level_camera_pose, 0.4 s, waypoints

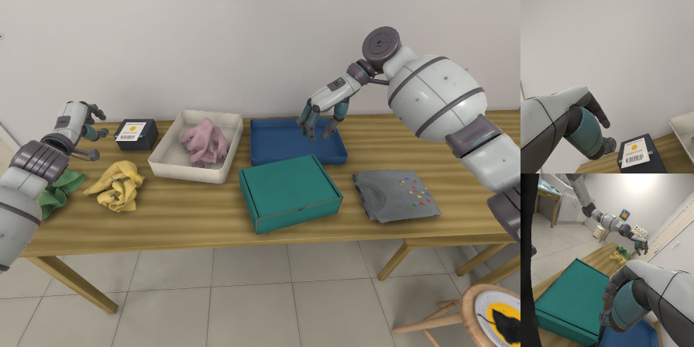R 167 436 583, -9 100 -2, -97 -9 -21, 20, tips 22 37 153, 30 78 155, 6 78 154. L -495 451 656, 0 67 74, 18 73 -66, 11, tips 22 -36 153, 23 -80 155, 8 -54 93. Base. Head -5 46. Camera 1435, 0 72 70, 100 0 0
R542609396491600498403491479020t500500500i500500500m500500500 L376613414500567574518573434011t500500500i500500500m500500500 B500500500 E500500

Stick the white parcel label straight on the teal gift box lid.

R542623396492600499403492479020t500501499m500499500 L377634418501567575517573434011 E501500
